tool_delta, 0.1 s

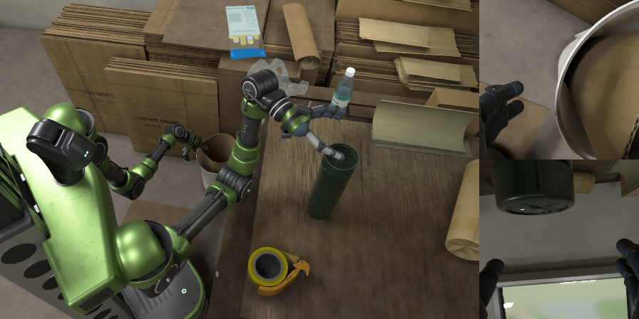R 264 697 576, 95 28 -15, 16 0 99, 123, tips 0 -71 145, 12 70 147, -12 70 147. L -195 1495 1076, 6 100 6, 98 -7 18, 76, tips 0 47 146, 12 -47 147, -12 -47 147. Camera 1781, 1 82 58, 100 -2 0

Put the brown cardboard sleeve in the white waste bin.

R500500500500500500501t500500500i500500500m500500500 L499500521500500500495t500500500i500505500m500504500
